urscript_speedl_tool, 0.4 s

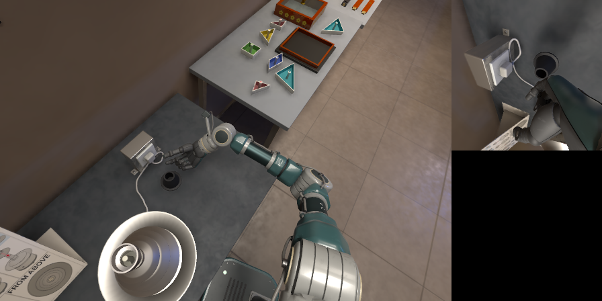R -146 698 322, -93 -2 -38, -5 99 8, 35, tips 15 12 125, 15 82 125, 6 43 74, -10 40 66, -22 39 59. Base. Camera 898, 7 88 46, 100 -8 0

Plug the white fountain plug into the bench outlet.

halt
